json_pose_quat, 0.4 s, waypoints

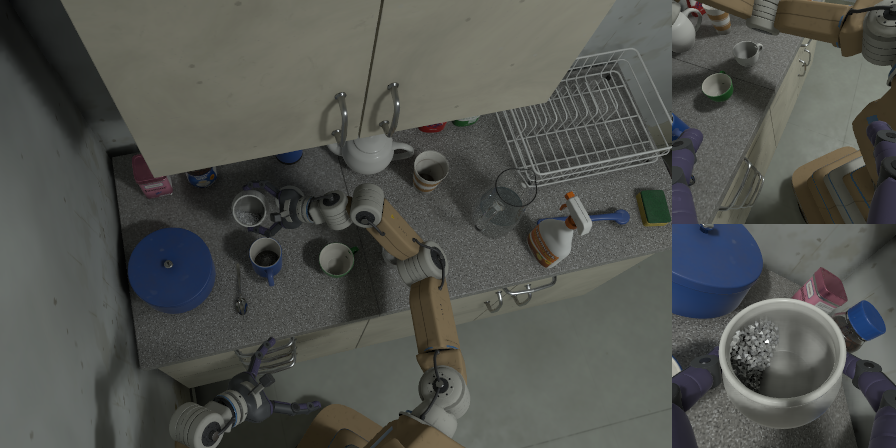R 622 -434 160, 83 27 -49, 53 -66 54, 80, tips 0 -50 146, 0 47 147. L 316 -143 330, -30 -70 -64, -93 38 3, 126, tips 0 75 146, 0 -74 147. Camera 216 -25 1554, 14 -32 -94, -85 -52 5
{"right": {"position": [0.622, -0.434, 0.160], "rotation": [0.089, 0.762, 0.404, 0.498], "gripper": 0.080, "thumb": [0.000, -0.050, 0.146], "index": [0.000, 0.047, 0.147]}, "left": {"position": [0.316, -0.143, 0.330], "rotation": [0.357, 0.511, -0.749, 0.227], "gripper": 0.126, "thumb": [0.000, 0.075, 0.146], "index": [0.000, -0.074, 0.147]}}

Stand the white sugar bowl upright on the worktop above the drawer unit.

{"right": {"position": [0.653, -0.437, 0.144], "rotation": [0.032, 0.818, 0.274, 0.505], "gripper": 0.065, "thumb": [0.000, -0.017, 0.141], "index": [0.000, 0.002, 0.136]}, "left": {"position": [0.315, -0.143, 0.330]}}
